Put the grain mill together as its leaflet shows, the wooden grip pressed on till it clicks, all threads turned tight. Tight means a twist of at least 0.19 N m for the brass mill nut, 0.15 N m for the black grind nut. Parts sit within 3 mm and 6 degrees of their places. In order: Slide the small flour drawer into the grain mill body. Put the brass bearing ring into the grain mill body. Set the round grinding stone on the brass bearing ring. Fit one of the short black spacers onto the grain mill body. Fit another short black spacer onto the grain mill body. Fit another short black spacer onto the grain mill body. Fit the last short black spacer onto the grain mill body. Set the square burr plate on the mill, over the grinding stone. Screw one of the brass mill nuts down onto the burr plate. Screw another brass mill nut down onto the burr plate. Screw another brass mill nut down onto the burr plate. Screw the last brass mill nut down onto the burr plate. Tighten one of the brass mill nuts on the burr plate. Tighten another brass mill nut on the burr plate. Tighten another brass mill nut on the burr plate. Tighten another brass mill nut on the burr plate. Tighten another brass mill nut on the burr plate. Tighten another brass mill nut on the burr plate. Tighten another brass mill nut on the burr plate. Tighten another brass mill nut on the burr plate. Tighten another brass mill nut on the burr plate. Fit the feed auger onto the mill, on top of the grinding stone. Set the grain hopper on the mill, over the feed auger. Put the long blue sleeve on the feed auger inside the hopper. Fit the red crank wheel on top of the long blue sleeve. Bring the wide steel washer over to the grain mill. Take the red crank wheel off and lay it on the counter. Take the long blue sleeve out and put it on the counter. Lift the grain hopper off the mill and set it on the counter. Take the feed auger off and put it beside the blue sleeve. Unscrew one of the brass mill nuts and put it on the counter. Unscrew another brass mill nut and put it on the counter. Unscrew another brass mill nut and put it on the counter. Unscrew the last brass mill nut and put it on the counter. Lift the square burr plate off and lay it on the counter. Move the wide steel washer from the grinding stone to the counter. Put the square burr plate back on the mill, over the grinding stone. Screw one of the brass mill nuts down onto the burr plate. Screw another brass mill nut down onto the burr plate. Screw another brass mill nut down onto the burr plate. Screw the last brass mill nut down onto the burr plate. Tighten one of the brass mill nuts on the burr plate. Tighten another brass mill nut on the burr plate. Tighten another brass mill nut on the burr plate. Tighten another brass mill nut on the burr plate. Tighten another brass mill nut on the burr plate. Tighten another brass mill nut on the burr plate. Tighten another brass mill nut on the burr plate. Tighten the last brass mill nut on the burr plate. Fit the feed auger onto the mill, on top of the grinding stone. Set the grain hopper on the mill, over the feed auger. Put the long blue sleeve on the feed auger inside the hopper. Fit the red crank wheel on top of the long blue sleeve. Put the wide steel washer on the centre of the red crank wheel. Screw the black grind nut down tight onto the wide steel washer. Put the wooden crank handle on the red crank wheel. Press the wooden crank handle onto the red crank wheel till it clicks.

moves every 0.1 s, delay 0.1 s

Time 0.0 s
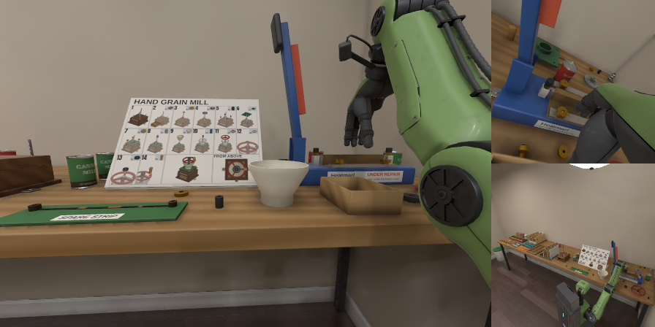C508 R568502348500600500527500596096t515488623i521606624m504606625r487607622e558513283 E516508

hold
R500499500
R500496500e500497500
R500492500e500494501
R500489500e500490501
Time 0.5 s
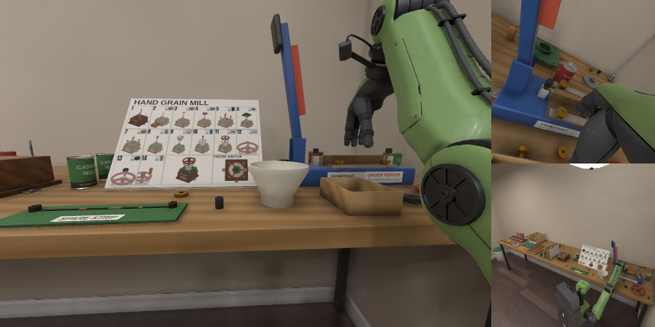C508 R568502348500600500527500596096t515488623i521606624m504606625r487607622e558513283 E516508

R500486500e500486500
R500482500e500483500
R500479500e500479500
R500476500e498473495
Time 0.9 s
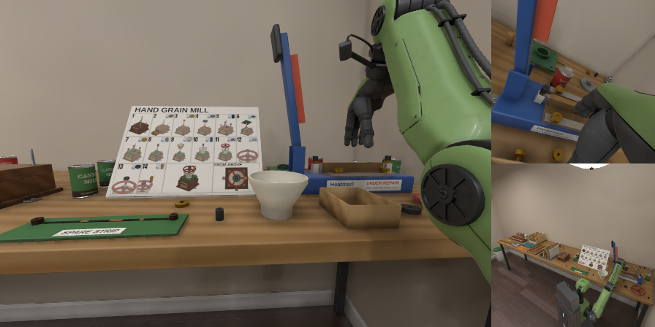C508 R568502348500600500527500596096t515488623i521606624m504606625r487607622e558514283 E516508

R499473500e496464487
R499473500e496465488
R499475500e498472495
R500477501e500476498
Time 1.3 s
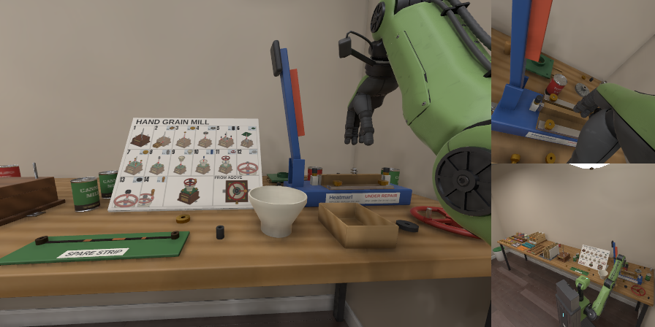C508 R568501348500600500527500596096t515488623i521606624m504606625r487607622e557510279 E516508

R500478501e500478500
R500476500e499475497
R500476500e500476498
R500476500e500477500
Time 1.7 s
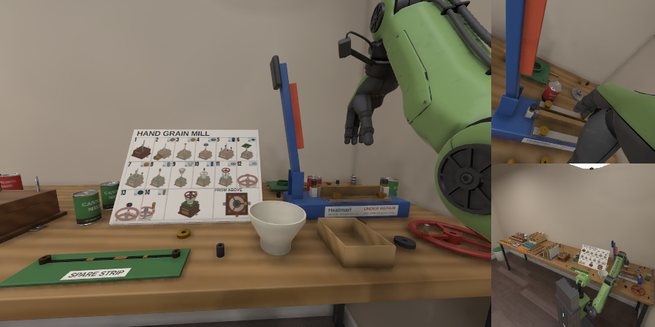C508 R568501348500600500527500596096t515488623i521606624m504606625r487607622e557509278 E516508

R500477501e500478501
R500477501e500477500
R500476500e500476499
R500475500e500476498
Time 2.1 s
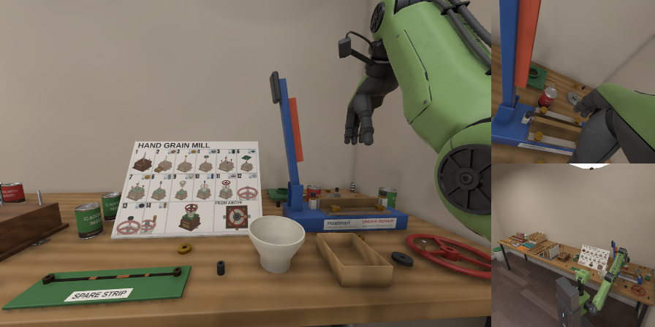C508 R568501348500600500527500596096t515488623i521606624m504606625r487607622e557508278 E516508

R500475500e499475498
R500477500e501479502
R500477501e501479502
R500477501e500477500
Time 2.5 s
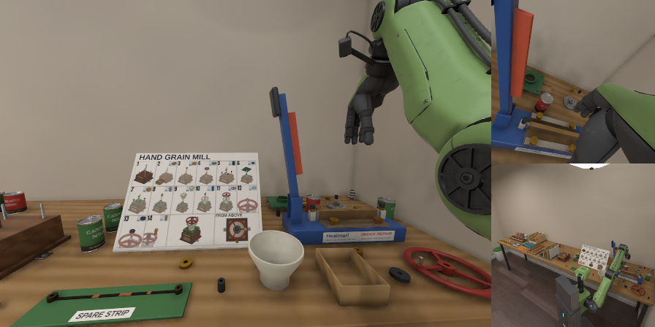C508 R568501348500600500527500596096t515488623i521606624m504606625r487607622e557509278 E516508

R500475500e499475498
R500475499e499476498
R500476500e500477499
R500477501e500478500
